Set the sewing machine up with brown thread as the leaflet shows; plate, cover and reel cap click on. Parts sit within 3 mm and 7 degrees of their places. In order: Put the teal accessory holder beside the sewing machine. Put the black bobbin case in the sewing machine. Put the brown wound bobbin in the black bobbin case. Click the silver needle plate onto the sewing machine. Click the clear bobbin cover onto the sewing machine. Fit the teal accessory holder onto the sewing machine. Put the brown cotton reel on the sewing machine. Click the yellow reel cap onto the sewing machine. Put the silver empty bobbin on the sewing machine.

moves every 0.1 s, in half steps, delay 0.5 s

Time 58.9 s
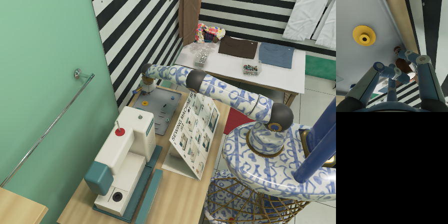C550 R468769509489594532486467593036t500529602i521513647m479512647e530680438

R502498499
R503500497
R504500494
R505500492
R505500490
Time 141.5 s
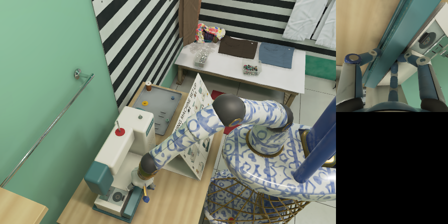C550 R465754359467594511411465530037t500463647i516514643m487515642e544641366

R494500502t500503500
Rt500503500
R500498500m499500501
R510490492t500502500
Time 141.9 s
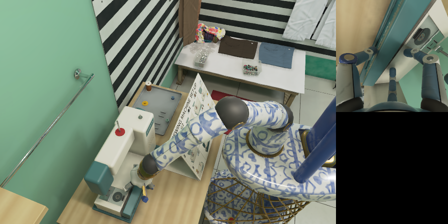C550 R462753360462592513413460529066t500455647i533520646m467520646e545641364

R513478484499500496500
R507458474496500491500
R497448469494500485500
R493454475495500487500
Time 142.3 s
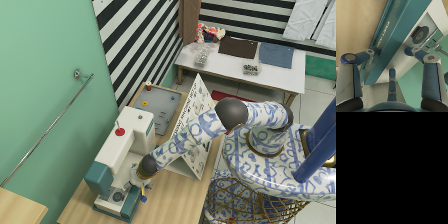C550 R461753361462592513413460529066t500458647i535520646m465521646e545642363

R494472485496500491500
R497486493
R499496498
hold
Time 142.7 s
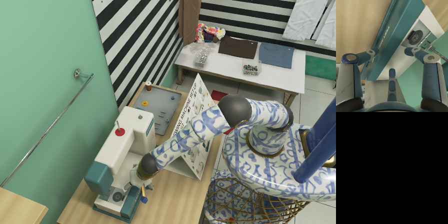C550 R463746356467594511411465530066t500459647i535520646m465521647e546638366

hold
hold
hold
R501506504501500502500
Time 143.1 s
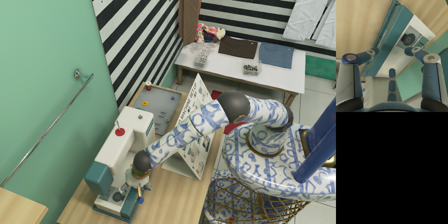C550 R462742354471595510410469531066t500459647i535520646m465521647e546638367

R502512506501500504500
R506522511502500506500
R508530514504500509500
R506532517504500509500
R505532518504502509500
R496526519503502507500
R489518515502500506500
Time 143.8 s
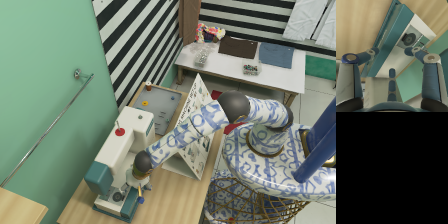C550 R463744354469595510410468530066t500459647i535520646m465521647e546638366

R486510509
R489504506501500502500
hold
R496498501
